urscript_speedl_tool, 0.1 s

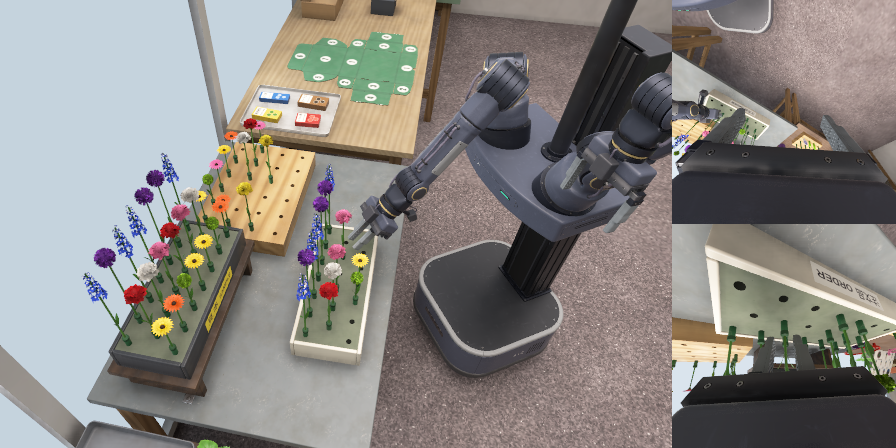R 62 1053 863, -62 75 -23, 35 0 -94, 26. L 482 679 649, -17 98 -7, 37 0 -93, 110. Base. Camera 1914, 1 75 66, 100 -1 0

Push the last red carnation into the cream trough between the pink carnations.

speedl(in_tool([-0.025, -0.155, -0.094, 0.01, 0.04, 0.04]), a=5) # right
rq_move(196) # right
speedl(in_tool([0.000, 0.000, 0.000, 0.00, 0.00, 0.00]), a=5) # left
rq_move(0) # left
set_base([0.000, 0.000, 0.00])
